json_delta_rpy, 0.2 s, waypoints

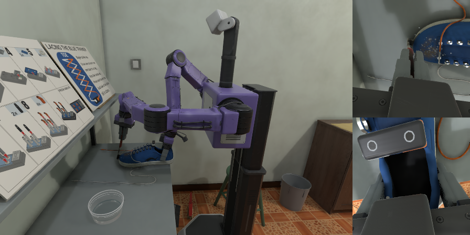R 348 -43 41, 28 1 -96, 2 -100 -1, 73. L 565 -46 148, 20 -7 -98, -96 18 -21, 9. Base. Camera 321 885 567, -4 -95 -31, -100 4 2

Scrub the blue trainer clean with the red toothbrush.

{"right": {"position": {"x": 1.9, "y": -2.0, "z": -4.7}, "rotation": {"roll": -0.5, "pitch": 0.4, "yaw": -1.5}, "grip": 0.67}, "left": {"position": {"x": -0.1, "y": 26.5, "z": -1.0}, "rotation": {"roll": -8.3, "pitch": 3.0, "yaw": 19.4}, "grip": 0.00}}
